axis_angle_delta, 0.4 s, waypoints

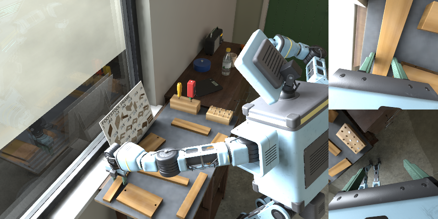R 418 -303 1138, -1 0 -100, 0 -100 0, 110. L 504 634 860, 0 0 -100, -88 -47 0, 48. Base. Camera -410 1015 2078, 62 -47 -62, -62 -78 -4

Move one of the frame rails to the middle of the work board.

right position: 0.0 0.0 0.0
left position: -0.3 -0.5 1.9; rotation: 0.10 0.16 -0.98 0.5; gripper: 4.8
